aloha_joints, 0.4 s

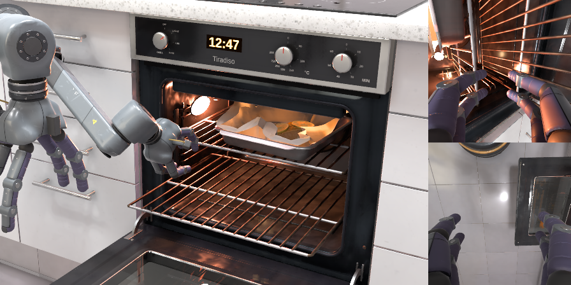R joints 104 2 -88 66 102 -98 -25, 678 124 783, 0 0 -100, 0 100 0, 151, tips 22 -87 176, 22 87 176, -22 87 176, -22 -87 176. L joints -44 107 15 97 48 -81 122, 568 761 621, 0 79 -61, 0 -61 -79, 42, tips 22 26 176, 22 -35 178, -22 -35 179, -22 26 176. Torso joints 287. Camera 1397 -570 1234, -45 82 -34, 87 49 1
[-0.776, 1.863, 0.265, 1.696, 0.839, -1.408, 2.138, 0.28, 0.022, 0.026, 0.176, 0.022, -0.035, 0.178, -0.022, -0.035, 0.179, -0.022, 0.026, 0.176, 1.820, 0.035, -1.543, 1.153, 1.785, -1.704, -0.435, 1.00, 0.022, -0.087, 0.176, 0.022, 0.087, 0.176, -0.022, 0.087, 0.176, -0.022, -0.087, 0.176, 0.287]

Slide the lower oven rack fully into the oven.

[-0.833, 1.952, 0.317, 1.867, 0.903, -1.527, 2.312, 0.22, 0.022, 0.025, 0.176, 0.022, -0.027, 0.176, -0.022, -0.027, 0.176, -0.022, 0.026, 0.176, 1.819, 0.038, -1.541, 1.157, 1.784, -1.705, -0.432, 1.00, 0.022, -0.087, 0.176, 0.022, 0.087, 0.176, -0.022, 0.087, 0.176, -0.022, -0.087, 0.176, 0.287]
